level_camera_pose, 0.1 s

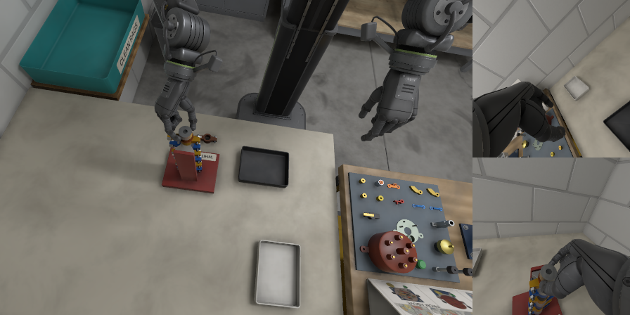R -62 490 267, 33 87 -35, -73 -1 -69, 18, tips 12 18 104, 12 60 105, 6 38 53, -8 36 47, -18 35 43. L 297 388 247, 0 100 0, 11 0 99, 26, tips 12 -13 105, 13 -65 105, 5 -37 62, -9 -34 56, -18 -33 50. Base. Camera 748, 10 91 39, 99 -11 0
R484623317533587465427499431018t500500500i500500500m500500500r500500500l500500500 L574597312500600500511500599026t500500500i500500500m500500500r500500500l500500500 B500500500

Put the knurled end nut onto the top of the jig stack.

R486623315534587464427500431018r500499500 Lm500500499r500500499
